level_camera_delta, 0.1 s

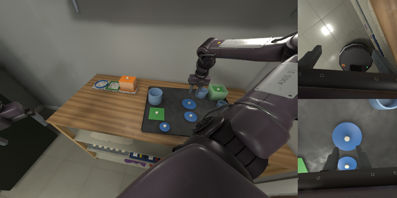R 301 429 507, 1 100 0, 99 -1 -11, 36. L -492 369 191, 0 100 0, 74 0 67, 110. Base. Head -42 44. Camera 553, 0 70 72, 100 0 0

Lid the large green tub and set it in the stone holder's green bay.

R444509479500500501500 L500500500 B500500500 E501500
